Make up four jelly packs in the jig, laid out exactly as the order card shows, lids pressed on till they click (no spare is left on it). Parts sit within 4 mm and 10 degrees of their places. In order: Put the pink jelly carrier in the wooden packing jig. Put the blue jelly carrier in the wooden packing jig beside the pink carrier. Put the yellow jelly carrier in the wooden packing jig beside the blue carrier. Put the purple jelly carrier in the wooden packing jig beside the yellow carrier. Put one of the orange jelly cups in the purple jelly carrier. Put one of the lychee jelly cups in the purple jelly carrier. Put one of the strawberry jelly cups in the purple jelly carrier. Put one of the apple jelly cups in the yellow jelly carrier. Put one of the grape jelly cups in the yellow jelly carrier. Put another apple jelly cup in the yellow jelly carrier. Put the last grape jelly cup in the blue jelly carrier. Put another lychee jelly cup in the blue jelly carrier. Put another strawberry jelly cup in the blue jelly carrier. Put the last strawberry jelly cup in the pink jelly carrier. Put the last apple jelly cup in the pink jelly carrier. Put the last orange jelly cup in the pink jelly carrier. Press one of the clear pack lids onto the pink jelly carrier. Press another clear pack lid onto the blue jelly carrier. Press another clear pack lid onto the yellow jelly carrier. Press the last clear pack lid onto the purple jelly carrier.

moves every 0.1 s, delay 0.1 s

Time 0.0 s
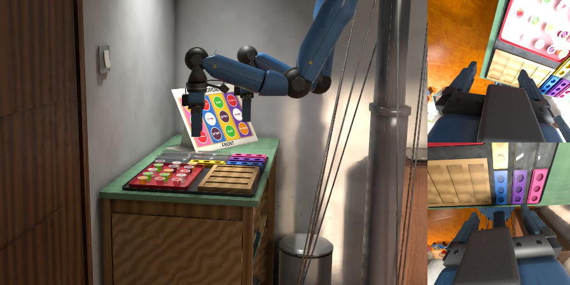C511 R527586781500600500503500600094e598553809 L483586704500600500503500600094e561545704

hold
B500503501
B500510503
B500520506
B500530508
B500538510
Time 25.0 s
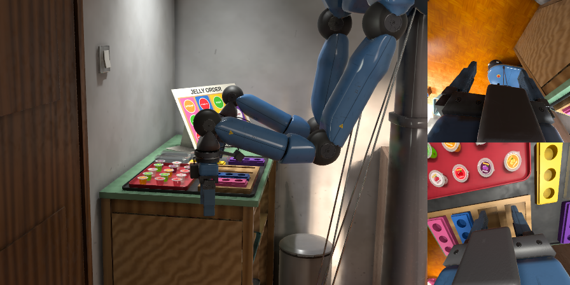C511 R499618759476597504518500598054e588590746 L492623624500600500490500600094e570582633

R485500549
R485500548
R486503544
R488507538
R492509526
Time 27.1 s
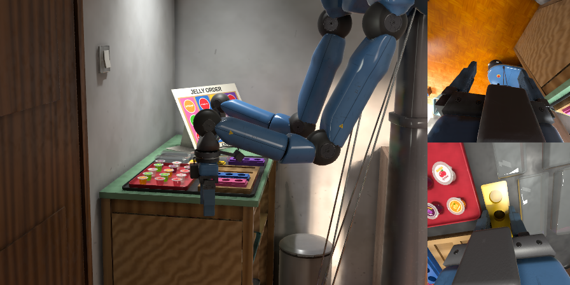C511 R489629790477597504518500598043e575587755 L492623624500600500490500600094e570582633

R500500500500500500490
R500500500500500500490
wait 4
R500483500
R501469497
R508473484
R517485469
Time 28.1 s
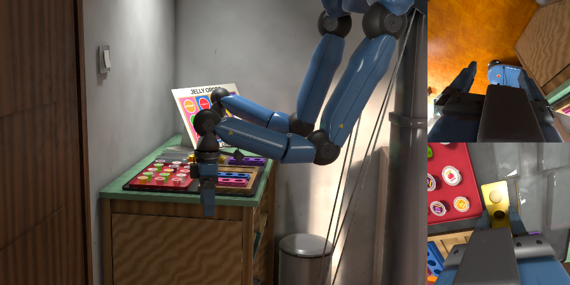C511 R489622790476597504518500598043e574587756 L492623624500600500490500600094e570582633

R521494460500500500500
R522498458
R521499458
R521500459
R521501459
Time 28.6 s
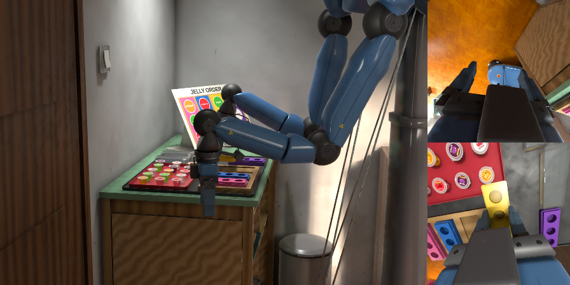C511 R500618769476597505518499598043e586590748 L493623624500600500490500600094e570582633

R521501460
R519503464
R516505469
R511506478
R506507488
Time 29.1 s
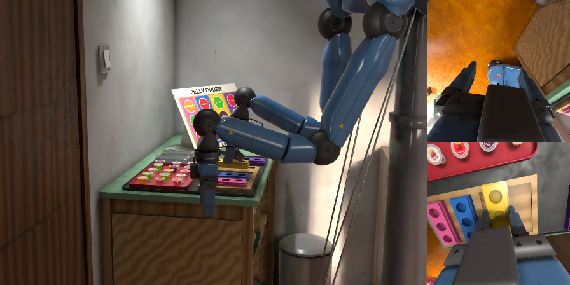C511 R510619748476597505518499598043e599590745 L493623624500600500490500600094e570582633

R503505495
hold
hold
R500499500
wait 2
R500503500
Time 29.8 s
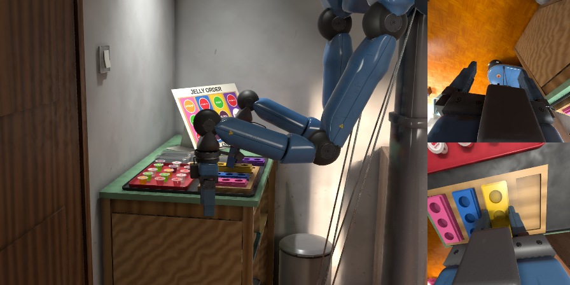C511 R512621745476597504518500598043e601590745 L493623624500600500490500600094e570582633

R500506501
R501506501
R501505500
R500505500
R500505500
